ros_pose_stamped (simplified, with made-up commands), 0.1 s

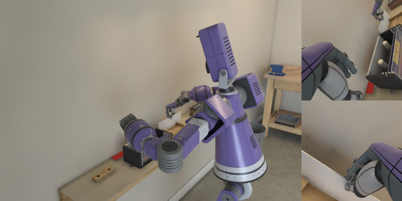R 572 -302 104, 9 0 -100, 100 -1 9, 0, tips 15 41 123, 24 52 124, 7 52 125, -10 40 62. L 388 313 273, 36 -11 -93, -56 77 -31, 36, tips 16 -22 124, 23 -72 125, 6 -73 126, -10 -40 66. Base. Camera -498 1185 941, 60 -71 -36, -77 -64 -3
right_pose: {position: {x: 0.5722, y: -0.3024, z: 0.1041}, orientation: {x: 0.710, y: 0.703, z: 0.032, w: 0.034}}
right_gripper: {position: 0.0000}
right_thumb: {thumb_x: 0.0149, thumb_y: 0.0409, thumb_z: 0.1234}
right_index: {index_x: 0.0236, index_y: 0.0518, index_z: 0.1243}
right_middle: {middle_x: 0.0067, middle_y: 0.0518, middle_z: 0.1252}
right_ring: {ring_x: -0.0099, ring_y: 0.0404, ring_z: 0.0625}
left_pose: {position: {x: 0.3879, y: 0.3131, z: 0.2734}, orientation: {x: -0.321, y: 0.928, z: -0.115, w: 0.153}}
left_gripper: {position: 0.0358}
left_thumb: {thumb_x: 0.0156, thumb_y: -0.0215, thumb_z: 0.1243}
left_index: {index_x: 0.0234, index_y: -0.0721, index_z: 0.1253}
left_middle: {middle_x: 0.0062, middle_y: -0.0726, middle_z: 0.1256}
left_ring: {ring_x: -0.0098, ring_y: -0.0403, ring_z: 0.0659}
base: {forward: 0.0000, left: 0.0000, turn_left: 0.000}

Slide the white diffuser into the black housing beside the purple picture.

right_pose: {position: {x: 0.5725, y: -0.3023, z: 0.1362}, orientation: {x: 0.710, y: 0.703, z: 0.033, w: 0.034}}
right_thumb: {thumb_x: 0.0243, thumb_y: 0.0903, thumb_z: 0.0857}
right_index: {index_x: 0.0171, index_y: 0.0277, index_z: 0.1094}
right_middle: {middle_x: 0.0028, middle_y: 0.0237, middle_z: 0.1052}
right_ring: {ring_x: -0.0099, ring_y: 0.0404, ring_z: 0.0597}
left_pose: {position: {x: 0.3880, y: 0.3132, z: 0.2735}, orientation: {x: -0.321, y: 0.927, z: -0.115, w: 0.153}}
left_gripper: {position: 0.0359}
left_thumb: {thumb_x: 0.0155, thumb_y: -0.0216, thumb_z: 0.1243}
left_index: {index_x: 0.0234, index_y: -0.0720, index_z: 0.1253}
left_ring: {ring_x: -0.0098, ring_y: -0.0403, ring_z: 0.0652}
base: {forward: 0.0001, left: -0.0001, turn_left: 0.000}
